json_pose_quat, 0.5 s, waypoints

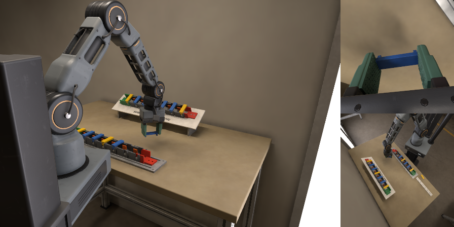R 435 -187 71, -1 3 -100, -52 85 3, 55. Base. Camera -518 -398 489, 94 13 -33, 15 -99 3
{"arm": {"position": [0.435, -0.187, 0.071], "rotation": [0.000, 0.271, -0.962, -0.017], "gripper": 0.055}, "base": [0.000, 0.000, 0.000]}

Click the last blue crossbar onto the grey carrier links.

{"arm": {"position": [0.332, -0.129, 0.085], "rotation": [0.019, 0.547, -0.836, -0.028], "gripper": 0.045}}
